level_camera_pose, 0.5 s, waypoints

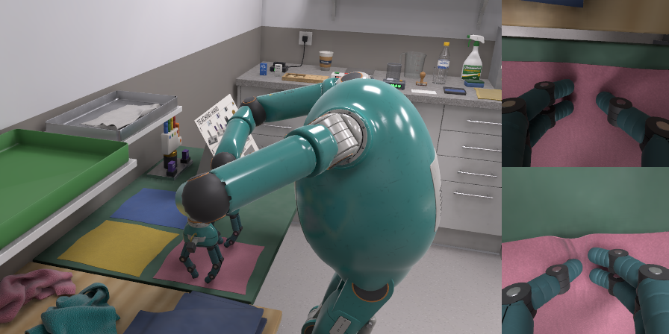R -53 758 1365, 1 100 0, 96 -1 -28, 5, tips 0 -12 144, 12 11 146, -12 11 146. L -102 757 1184, 4 100 -1, -96 4 27, 21, tips 0 19 146, 12 -19 148, -12 -19 147. Base. Camera 776, 1 36 93, 100 -3 0
R487690591501600500596499472005t500500500i500500500m500500500 L474689546504600499404504527021t500500500i500500500m500500500 B500500500

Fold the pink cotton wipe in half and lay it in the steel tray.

R487688591501600500596499472034t500484501i500516501m500515501 L476688545504600499404504527037t500510500i500492499m500492499
